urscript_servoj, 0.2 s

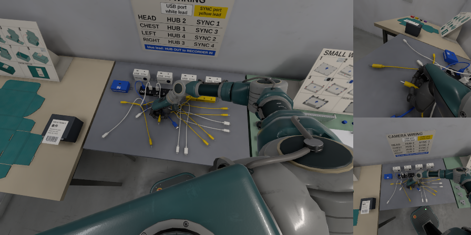R joints 45 37 -83 77 104 -39 -42, 447 -38 10, -31 16 -94, 45 89 1, 0, tips 17 36 105, 19 56 107, 6 44 64, -10 41 58, -22 41 52. Torso joints 842. Base. Head -18 65. Camera 111 -22 741, 39 -13 -91, -31 -95 0
servoj([0.7837, 0.6472, -1.4479, 1.3381, 1.8146, -0.6789, -0.7359])
rq_move(255)
set_thumb([0.017, 0.036, 0.105])
set_index([0.019, 0.056, 0.107])
set_middle([0.006, 0.044, 0.064])
set_ring([-0.010, 0.041, 0.058])
set_little([-0.022, 0.041, 0.052])
set_torso([0.842])
set_base([0.000, 0.000, 0.0000])
set_head([-0.3164, 1.1423])

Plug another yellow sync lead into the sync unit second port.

servoj([0.8101, 0.6963, -1.4575, 1.4209, 1.7660, -0.6622, -0.6768])
set_thumb([0.020, 0.052, 0.097])
set_index([0.022, 0.040, 0.098])
set_middle([0.006, 0.044, 0.063])
set_ring([-0.010, 0.042, 0.056])
set_little([-0.022, 0.042, 0.051])
set_base([0.000, 0.000, 0.0003])
